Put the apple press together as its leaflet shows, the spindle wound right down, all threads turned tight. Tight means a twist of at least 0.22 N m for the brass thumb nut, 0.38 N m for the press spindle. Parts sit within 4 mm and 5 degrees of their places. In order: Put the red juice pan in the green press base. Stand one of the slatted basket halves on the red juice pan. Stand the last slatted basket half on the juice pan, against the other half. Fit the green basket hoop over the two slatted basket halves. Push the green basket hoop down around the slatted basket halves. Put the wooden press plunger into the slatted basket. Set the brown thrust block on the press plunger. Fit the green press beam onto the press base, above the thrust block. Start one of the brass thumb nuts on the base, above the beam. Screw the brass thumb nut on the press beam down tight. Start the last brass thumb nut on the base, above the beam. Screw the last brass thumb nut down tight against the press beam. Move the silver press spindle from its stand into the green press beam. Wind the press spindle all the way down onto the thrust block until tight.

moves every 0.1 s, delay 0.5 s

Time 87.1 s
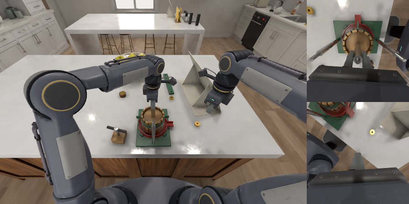C548 R562608328499600500570501572000e581539253 L501624350500600500493500400024e450547293 E500547

L499507499
L500503499
hold
hold
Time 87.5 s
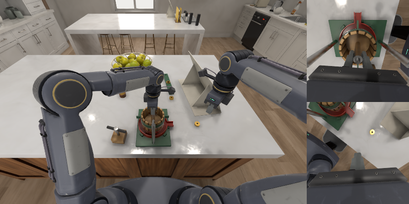C548 R562608328499600500570501572000e581539253 L501636350500600500493500400024e451549296 E500547

L499500499500500500520
hold
hold
hold
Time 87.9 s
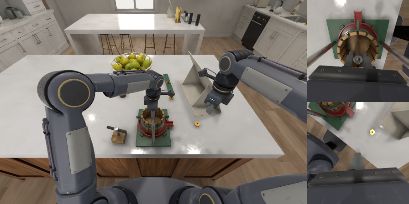C548 R562608328499600500570501572000e581539253 L501640350500600500493500400024e452550297 E500547

hold
hold
L500497498
L500487499
L499473500
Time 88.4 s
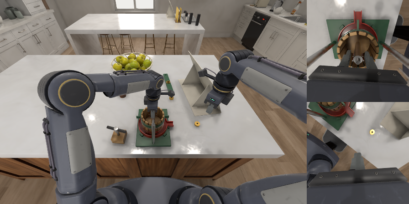C548 R562608328499600500570501572000e581539253 L501640350500600500493500400044e452550297 E500547

L495459504500503501500
L489452510500507502534
L477462523501512504500
L466477536501517506500
L461491543502519506500
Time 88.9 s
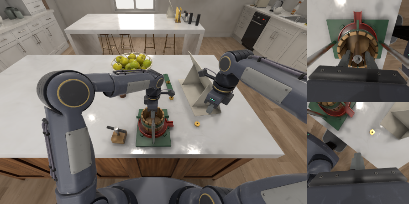C548 R562608328499600500570501572000e581539253 L501638350500600500493500400044e452550296 E500547

L459497546502520506500
L458500545503521507500
L459500545504522507500
L459499546505522506500
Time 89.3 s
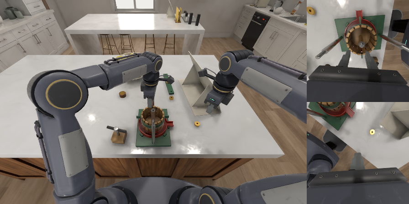C548 R562608328499600500570501572000e581539253 L496620356496600501483500402044e450549295 E500547

L459499547505522506500
L459499548506522506500
L461501546506522505500
L462506545507523504500
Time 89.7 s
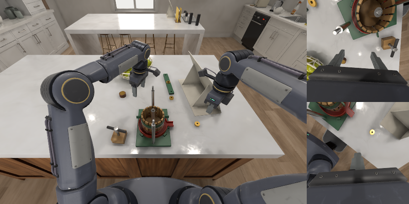C548 R562608328499600500570501572000e581539253 L479618375488599505454499411078e448555303 E500547

L463513545508524504500
L468525540508523504500
L474537533507520503500
L483548522505513501500
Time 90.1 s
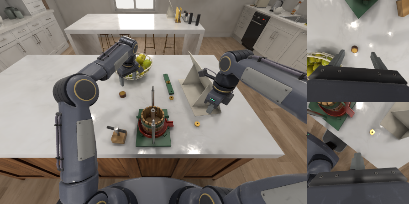C548 R562608328499600500570501572000e581539252 L461618396483597517428499431078e446564311 E500547

L491554512
L497554505501502500500
L500547501
L500534499
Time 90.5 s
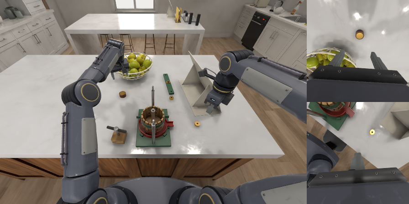C548 R562608328499600500570501572000e581539252 L445624415486594531409500460078e441575319 E500547

L500522498
L500509498
hold
hold
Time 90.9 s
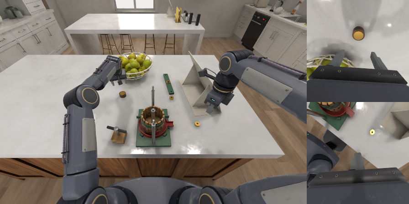C548 R562608328499600500570501572000e581539252 L440647422489592537404500471078e436584323 E500547

hold
hold
hold
L501499499
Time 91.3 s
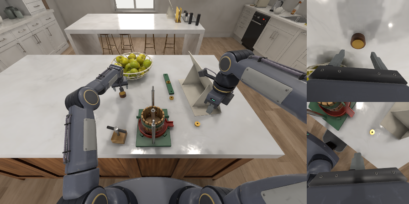C548 R562608328499600500570501572000e581539252 L440658422489592537404500471078e435587324 E500547

hold
L501499499
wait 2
L500508498
L500518497501499500500
L499525497
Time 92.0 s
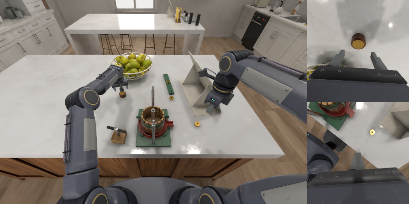C548 R562608328499600500570501572000e581539252 L440658422489592537404500471078e435587324 E500547

L499524498
L500520499
L501515499
L500507498
L500502498
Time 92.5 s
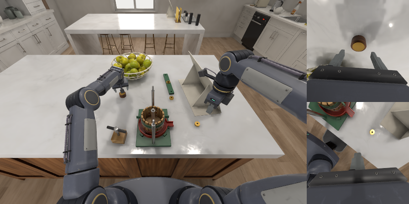C548 R562608328499600500570501572000e581539252 L440662421489592537404500471078e435588324 E500547

hold
L500499499500500500460
L500499499500500500460
L500499499500500500460
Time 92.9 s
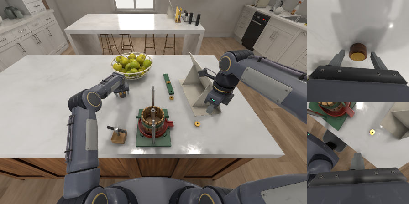C548 R562608328499600500570501572000e581539252 L440671421488592537405500470078e435592325 E500547

hold
L500499499500500500460
L500499499500500500460
L500499499500500500490
L500499499500500500490
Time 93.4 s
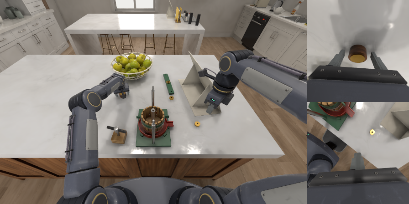C548 R562608328499600500570501572000e581539252 L440672421488592537405500470078e435592326 E500547

L500498499500500500490
L500492499
L500484499
L500478498
L500476498
L500480499
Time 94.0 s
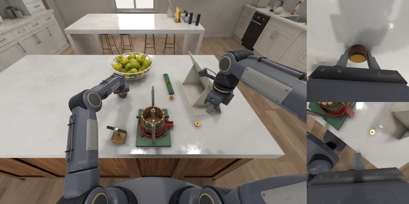C548 R562608328499600500570501572000e581539252 L440671421488592537405500470051e435592326 E500547

L500487499
L500494499
hold
hold
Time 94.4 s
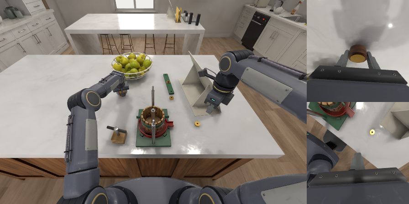C548 R562608328499600500570501572000e581539252 L440666421488592537405500470051e435590325 E500547

hold
hold
L500486498
L500472498
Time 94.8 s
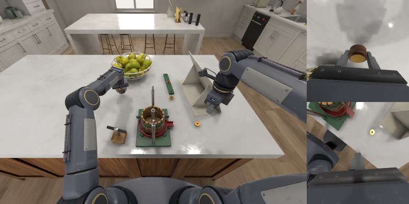C548 R562608328499600500570501572000e581539252 L440660421488592537405500470051e435587324 E500547

L500457499
L500446499
L502443496
L505441493
L512446485
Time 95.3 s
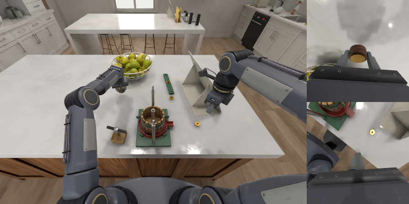C548 R562608328499600500570501572000e581539252 L441657421488592537405500470051e435587323 E500547

L518451477
L526461468
L531474461500501500500
L535485457
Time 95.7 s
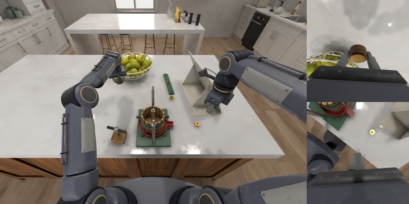C548 R562608328499600500570501572000e581539252 L441634420488592537405500470051e437580321 E500547

L537493455
L537499455
L538500454500501500500
L537500455
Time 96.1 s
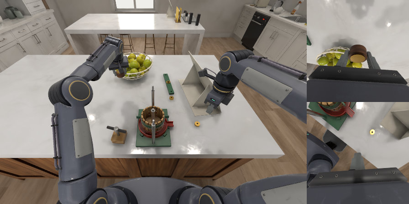C548 R562608328499600500570501572000e581539252 L450615410488592538405500470051e439567313 E500547

L537500454
L536499455499500500500
L537499455499501500500
L538500454
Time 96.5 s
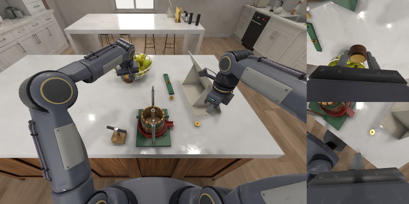C548 R562608328499600500570501572000e581539253 L467613391488592538404500471051e439553299 E500547

L536501456
L532503460
L527507466
L515511480
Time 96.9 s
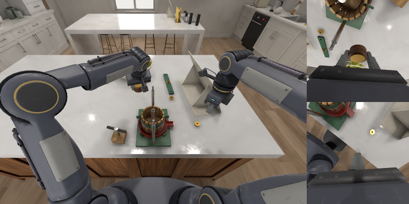C548 R562608328499600500570501572000e581539253 L483613371488592538404500472051e441546289 E500547

L506514492
L500509498
hold
hold
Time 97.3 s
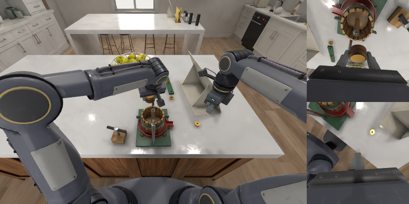C548 R562608328499600500570501572000e581539253 L498614353489592538404499473051e445542283 E500547

hold
L499506500
L499513501
L499515501
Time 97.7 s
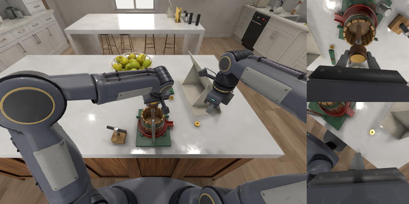C548 R562608328499600500570501572000e581539253 L501619350489592538404499473051e447542283 E500547

L499513500
L499511499
L499508499
L499507499
L499507499
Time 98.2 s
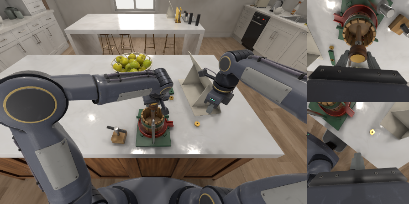C548 R562608328499600500570501572000e581539253 L501622350489592538404499473051e448543284 E500547

L499507499
L499506499
hold
hold
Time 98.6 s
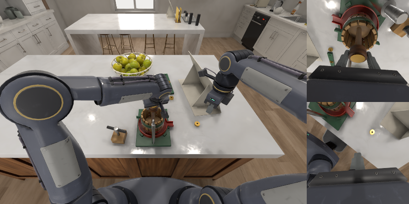C548 R562608328499600500570501572000e581539253 L501627351489592538404499473051e449543286 E500547

hold
hold
hold
L499500499
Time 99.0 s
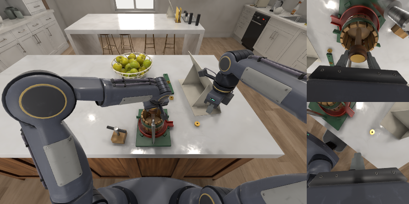C548 R562608328499600500570501572000e581539253 L501630351489592538404499473051e449544287 E500547

hold
hold
L499501499500500500521
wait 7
L499492499
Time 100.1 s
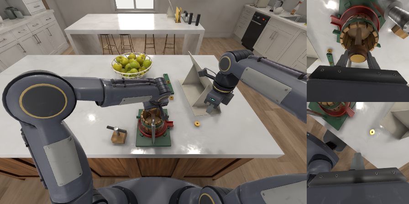C548 R562608329499600500570501572000e581539253 L501630351489592538404500473057e449544287 E500547

L499481499
L498467498500499500500
L494455497499497500500
L487454495498489499500
L481461492496478498500
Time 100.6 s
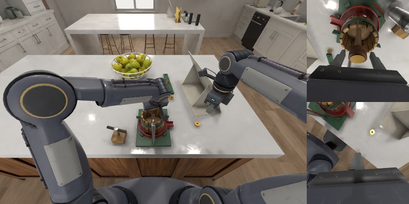C548 R562608328499600500570501572000e581539253 L500631351489592538404499473072e449544287 E500547

L478472490495470497500
L476480490495468497500
L474486489495468496500
L472490488495468495500
